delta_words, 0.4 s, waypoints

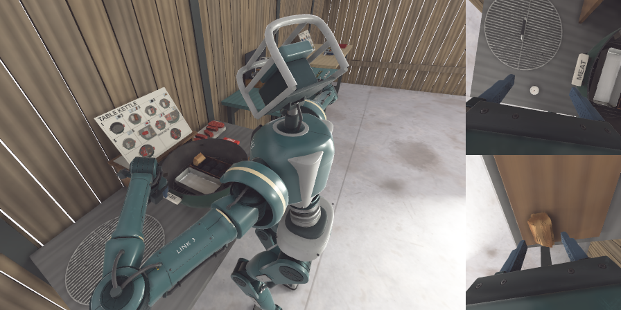R 306 793 1225, 7 99 16, -91 0 42, 68. L -319 556 459, -26 95 16, 53 0 85, 110. Base. Camera 856, -4 61 79, 100 7 0

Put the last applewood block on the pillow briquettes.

R right 1 down 29 tipaway 0 L right 0 B500500500
